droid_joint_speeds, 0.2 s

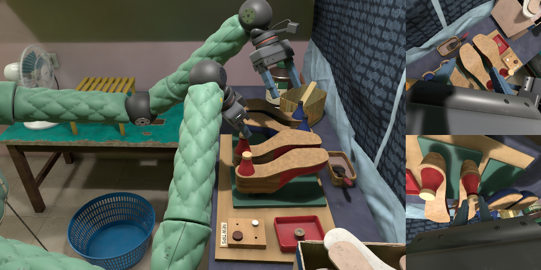R joints 73 30 -54 104 56 -100 46, 860 -81 181, 50 10 -86, -20 98 0, 23. L joints 74 1 -26 70 55 -102 158, 979 -67 284, 25 -55 -80, -91 -41 0, 77. Torso joints 444. Base. Camera 574 -813 699, 19 81 -56, 97 -25 -3

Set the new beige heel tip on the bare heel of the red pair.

[0.01, 0.00, 0.02, 0.00, 0.03, -0.02, 0.00, 1.00, 0.00, 0.00, 0.00, 0.00, 0.00, 0.00, 0.00, 0.30, 0.000, 0.000, 0.000, 0.00]
